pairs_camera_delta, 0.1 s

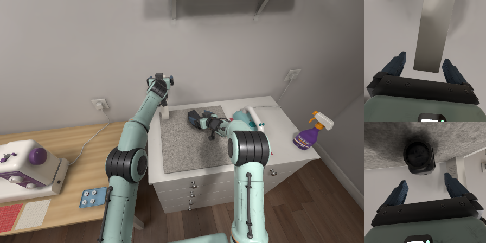R 93 -32 896, -43 -29 85, -87 37 -31, 94. L -109 -221 804, -4 -47 88, -100 4 -3, 94. Camera 753, 0 -65 -76

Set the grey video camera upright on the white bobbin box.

L: position x=+0 y=+4 z=-5
